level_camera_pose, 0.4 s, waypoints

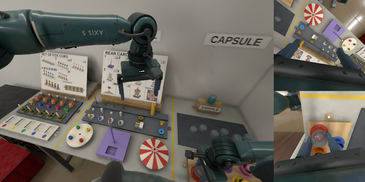R 274 574 149, 2 100 0, -1 0 100, 43. L 9 268 303, 0 100 0, -98 0 -17, 110. Base. Head -10 40. Camera 629, 0 64 77, 100 0 0
R569643287502600500499500600043 L502567326500600500402500483110 B500500500 E500500

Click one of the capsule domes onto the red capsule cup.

R569644287502600500499500600031 E499500
